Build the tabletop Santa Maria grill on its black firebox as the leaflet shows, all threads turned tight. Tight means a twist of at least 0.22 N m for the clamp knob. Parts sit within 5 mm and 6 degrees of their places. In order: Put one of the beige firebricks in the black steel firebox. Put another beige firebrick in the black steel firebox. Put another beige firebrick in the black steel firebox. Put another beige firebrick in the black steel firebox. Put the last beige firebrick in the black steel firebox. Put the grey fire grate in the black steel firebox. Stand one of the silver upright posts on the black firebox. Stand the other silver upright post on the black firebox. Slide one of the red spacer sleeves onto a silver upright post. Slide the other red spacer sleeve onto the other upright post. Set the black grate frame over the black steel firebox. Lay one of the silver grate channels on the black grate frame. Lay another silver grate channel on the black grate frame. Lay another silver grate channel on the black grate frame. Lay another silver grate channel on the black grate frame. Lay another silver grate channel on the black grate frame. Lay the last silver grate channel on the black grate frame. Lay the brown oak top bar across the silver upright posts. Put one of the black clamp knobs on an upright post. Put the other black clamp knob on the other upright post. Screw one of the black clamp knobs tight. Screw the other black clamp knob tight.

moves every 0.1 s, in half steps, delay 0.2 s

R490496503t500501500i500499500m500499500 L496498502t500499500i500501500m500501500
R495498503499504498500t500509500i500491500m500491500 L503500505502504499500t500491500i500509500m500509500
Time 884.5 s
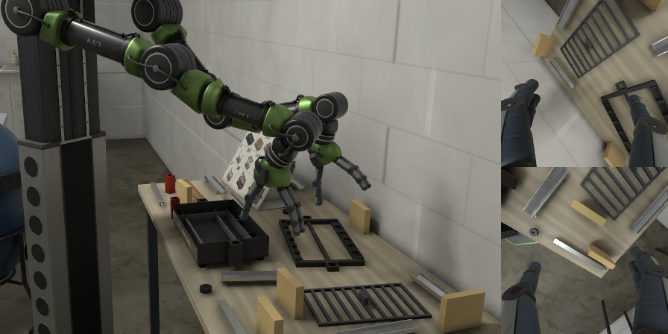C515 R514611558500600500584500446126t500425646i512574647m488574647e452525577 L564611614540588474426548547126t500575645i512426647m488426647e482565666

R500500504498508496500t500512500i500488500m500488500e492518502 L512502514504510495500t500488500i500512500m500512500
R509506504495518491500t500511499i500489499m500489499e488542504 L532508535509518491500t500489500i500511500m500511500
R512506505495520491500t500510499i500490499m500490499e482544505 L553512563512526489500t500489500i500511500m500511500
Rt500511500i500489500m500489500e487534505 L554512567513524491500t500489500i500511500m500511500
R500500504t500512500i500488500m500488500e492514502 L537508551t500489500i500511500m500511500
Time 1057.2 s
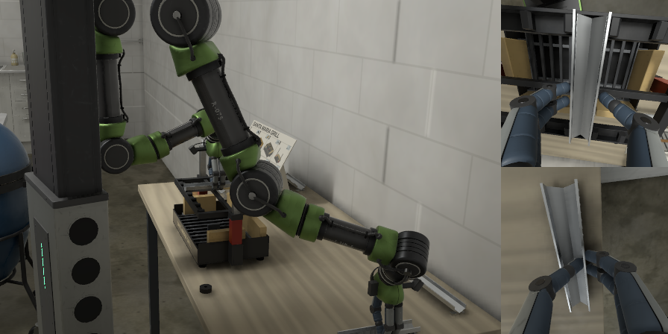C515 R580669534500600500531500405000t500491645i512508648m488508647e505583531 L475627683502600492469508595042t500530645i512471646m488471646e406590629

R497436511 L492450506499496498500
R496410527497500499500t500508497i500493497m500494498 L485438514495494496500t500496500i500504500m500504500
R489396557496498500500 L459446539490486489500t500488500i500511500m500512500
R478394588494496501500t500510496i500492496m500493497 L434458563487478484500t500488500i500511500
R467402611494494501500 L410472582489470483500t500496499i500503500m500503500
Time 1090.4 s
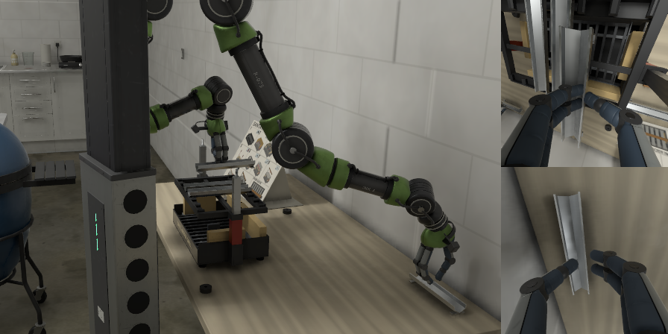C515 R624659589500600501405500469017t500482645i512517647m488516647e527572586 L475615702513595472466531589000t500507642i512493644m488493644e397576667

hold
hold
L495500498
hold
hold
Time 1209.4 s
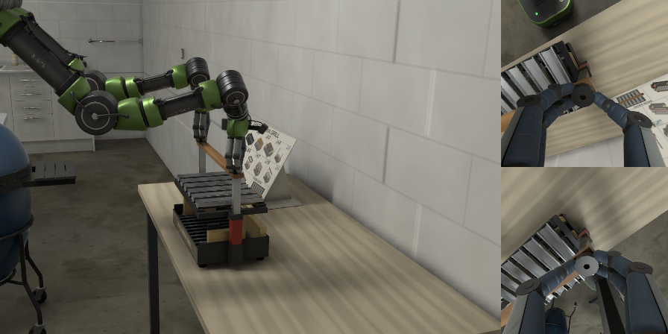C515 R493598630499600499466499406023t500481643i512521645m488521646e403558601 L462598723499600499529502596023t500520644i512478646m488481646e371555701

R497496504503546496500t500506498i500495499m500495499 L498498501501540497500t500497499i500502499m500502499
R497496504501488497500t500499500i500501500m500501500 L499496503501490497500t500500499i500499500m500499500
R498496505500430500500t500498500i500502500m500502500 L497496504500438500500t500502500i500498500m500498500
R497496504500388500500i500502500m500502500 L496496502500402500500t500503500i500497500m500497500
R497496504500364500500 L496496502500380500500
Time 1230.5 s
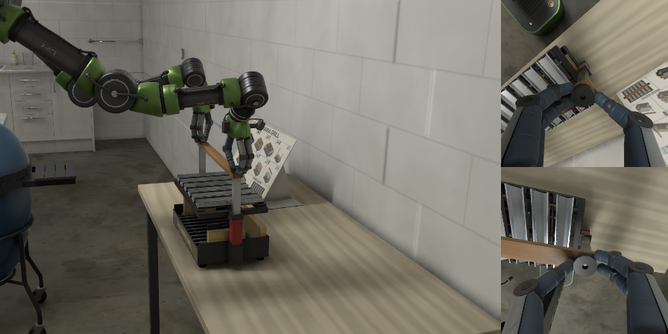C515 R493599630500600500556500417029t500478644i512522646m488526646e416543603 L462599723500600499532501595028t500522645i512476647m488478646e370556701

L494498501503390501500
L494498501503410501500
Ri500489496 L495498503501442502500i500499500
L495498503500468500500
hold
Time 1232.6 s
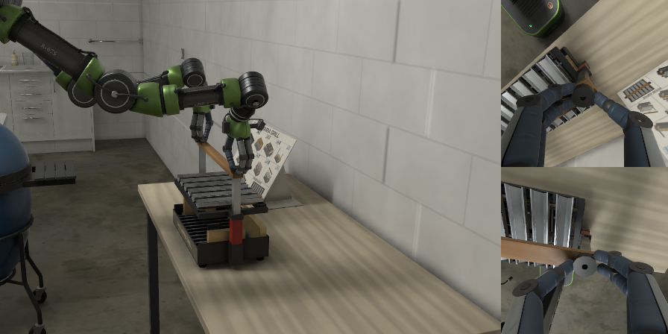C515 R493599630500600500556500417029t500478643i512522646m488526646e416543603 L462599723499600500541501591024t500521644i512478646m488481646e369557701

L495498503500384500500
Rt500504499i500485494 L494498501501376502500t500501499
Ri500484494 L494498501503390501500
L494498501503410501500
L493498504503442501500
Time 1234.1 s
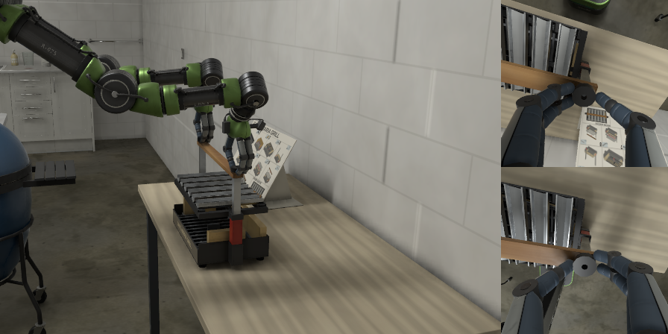C515 R493599630500600500556500417029t500477643i512521646m488526646e416543603 L461599723500600500456500590028t500524645i512478646m488479646e382543702

L497496504502624499500t500480492m500515495
L496496502502610499500t500482493i500519494m500514495
L495496503502588499500t500487496i500514496m500509497
L496496505502542499500t500495499i500505499m500503499
Rt500506499 L496496505502494499500t500501500i500500499m500499500
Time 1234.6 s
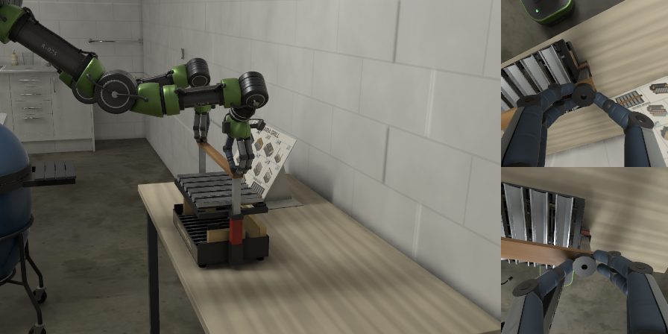C515 R493599630500600500556500417029t500477643i512521645m488526646e416543603 L462599723499600499523501597022t500520643i512478646m488483645e372555701

Rt500506498 L494496505500444500500t500502500i500499499m500497500
L492498506500408500500t500502500i500499500m500497500
L492498506500384500500
Rt500506498i500481492 L493498504502376499500
L495498503502390499500
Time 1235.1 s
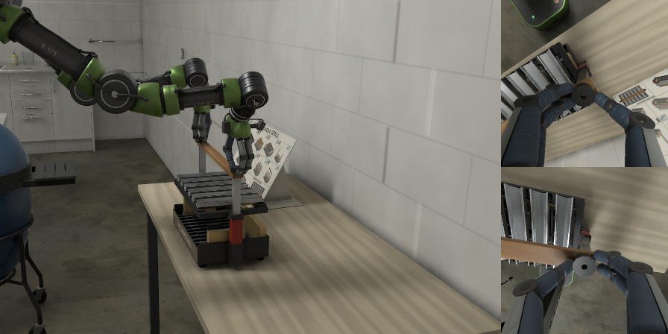C515 R493599630500600500556500417029t500477643i512521646m488526646e416543603 L462599723500600499520501598028t500523644i512476646m488481646e372555701

L494498501503410501500i500500499
L495498503501442502500t500500499m500501499
hold
Rt500507499
L494496501500496500500
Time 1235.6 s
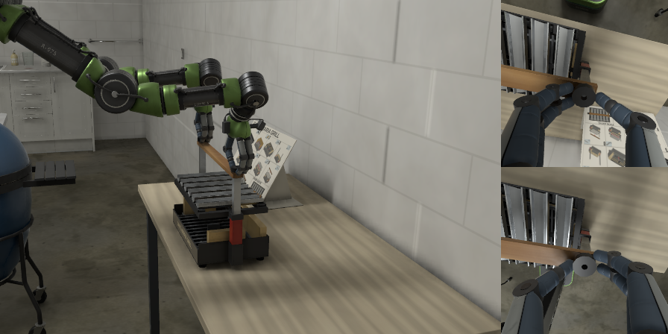C515 R493599630500600500555500417029t500478643i512521646m488526646e416543603 L461599723500600500454500589029t500524644i512476646m488479646e382543702

Lt500499500
hold
Rt500499502i500491498m500497501 Lt500501502i500502501m500501501
Rt500497502i500499500m500496501 Lt500500502i500503501
Rt500496501i500501500m500496500 Lt500499502i500503501m500502501
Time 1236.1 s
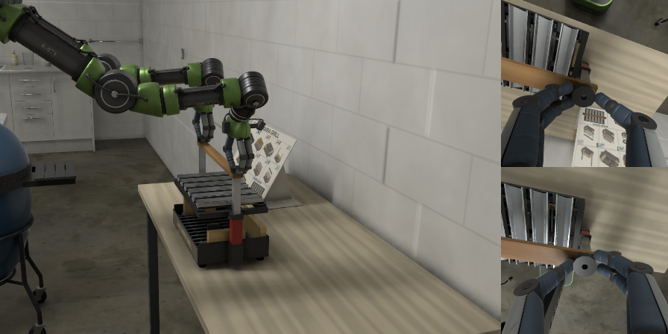C515 R493599630500600500555500417028t500478644i512522646m488526646e416543603 L461599723499600500449500586029t500523643i512475646m488479645e383541702

Rm500495500 Lt500497501i500504500m500498501
Rt500506498i500496499m500494498 Lt500496500i500500499
Rt500520493i500485496m500484495 Lt500495498i500505499m500504499
Rt500531485i500476491m500475489 Lt500482492i500516495m500515495
Rm500474489 Lt500471485i500526490m500525490
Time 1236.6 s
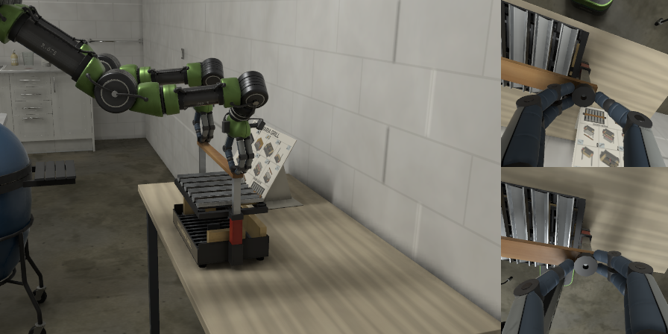C515 R493599630500600500556500417026t500478644i512520645m488522647e416543603 L461599723499600500449500586027t500522646i512477646m488478647e383541702

Rt500522491i500483494m500479492 Lt500469483i500528488m500526489
Rt500519492i500484495m500480493 Lt500471485i500526489m500524490
R494496501500502500500 L496498500500502500500t500477490i500522492m500519493
R494496501500516500500t500520492 L496496500500516500500t500479491i500520493m500518494
R496496502500532500500 L496496502500530500500
R496498502501544502500 L496498502500544500500
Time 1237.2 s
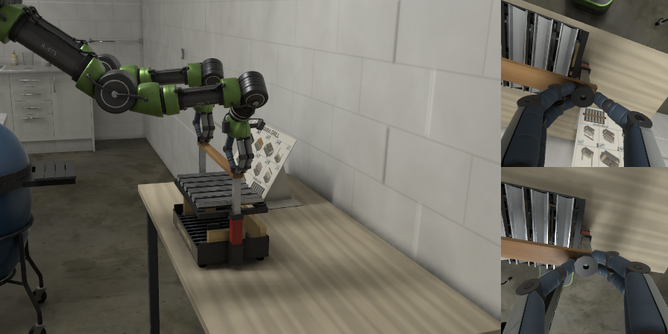C515 R493599630500600500556500417022t500480643i512519645m488522646e416544603 L461599723499600500449500586022t500519644i512479646m488482646e383541702

R496498502501548502500t500523490i500482493m500477491 L496498502502546499500t500475488i500523491m500520491
R496498500503536501500t500526487i500480491m500475489 L496498500502538499500t500472486i500526490m500523490
R494498501502524499500t500529485i500477490m500472488 Lt500469484i500528488m500525489
hold
R496496500500506500500
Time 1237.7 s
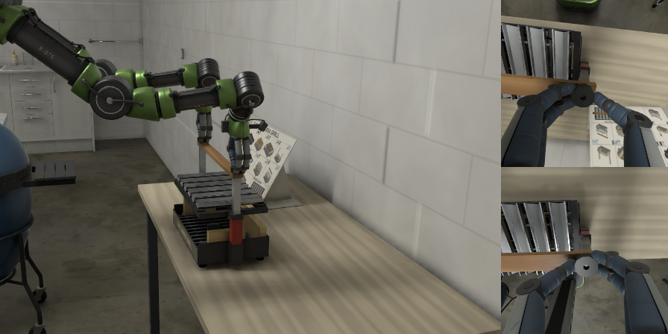C515 R493599630500600500536500407022t500481643i512518645m488522646e413548602 L461599723500600500469500595022t500519644i512479646m488482646e380546701

Lt500470484
hold
hold
R496498502500502500500
R499498503500500500500t500522490i500483493m500479492 Lt500476489i500521492m500519492
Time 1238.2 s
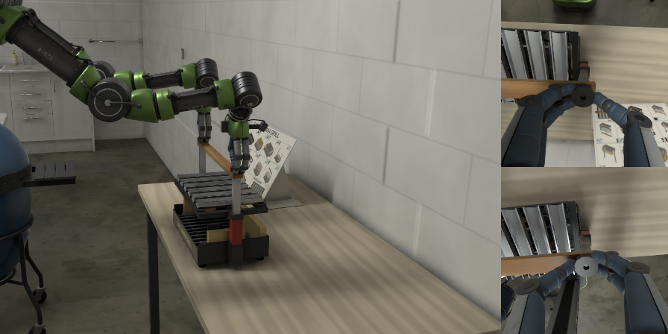C515 R493599630500600500532500405022t500481643i512518645m488521646e412549602 L461599723500600500473500596022t500519644i512479646m488482646e379547701

Rt500508497i500494498m500492498 Lt500492497i500508498m500507498
R499498503t500499500i500501500m500501500 Lt500501500i500499500m500499500
Rt500498500i500502500m500502500 Lt500502500i500498500m500498500
Rt500497500i500503500m500503500 Lt500502500i500497500m500497500
Rt500497500i500504500m500503500 Lt500503500i500497500m500496500
Rt500494501i500509501m500504500 Lt500507500i500494500m500490500
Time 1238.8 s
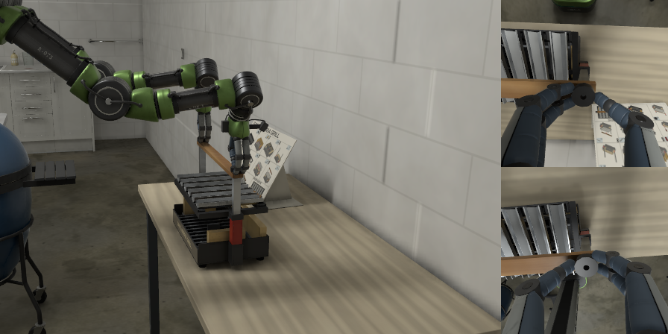C515 R493599630500600500533500405026t500478644i512519645m488524647e413548602 L461599723500600500474500597026t500522644i512477646m488481646e379547701

Ri500510502m500504500 Lt500506501i500494500m500489500
Rt500495502m500502500 Li500494500m500493500
Rt500496502i500502501 Lt500502501i500496500m500498500
R496496502t500495502 L496496502i500499500m500501500
R496486502i500499500 L496484502500498500500i500501500
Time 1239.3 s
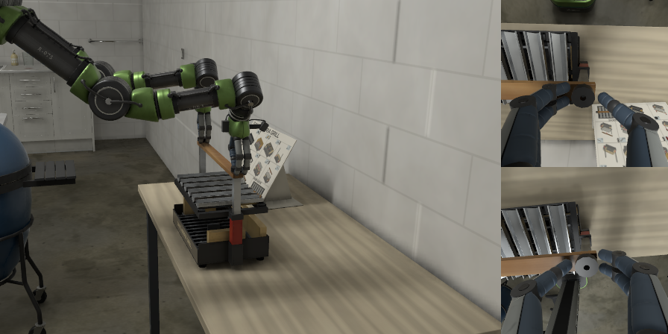C515 R493599630500600500532500405039t500473644i512529647m488529647e413548602 L461599723500600500475500597042t500529645i512470646m488470646e379547701

R496472502t500496501 L498470501i500502500
R496452502t500498500 L498452501
R496438502t500501499 L496440500
R496436500 L496438500
R496444500 L496446500
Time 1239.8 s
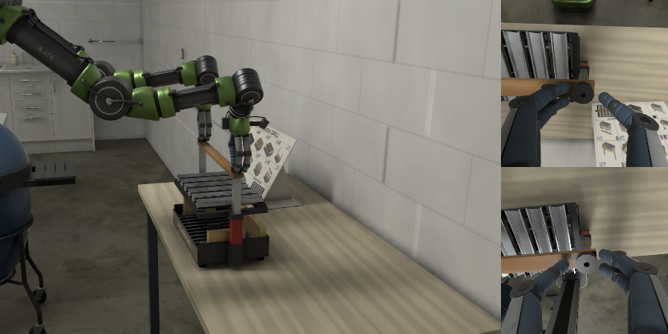C515 R494596630500600500532500405044t500468646i512529647m488529647e413547602 L462596723500600500474500597042t500530646i512470646m488471646e379547701

R496462500 L496464502
hold
hold
hold
hold
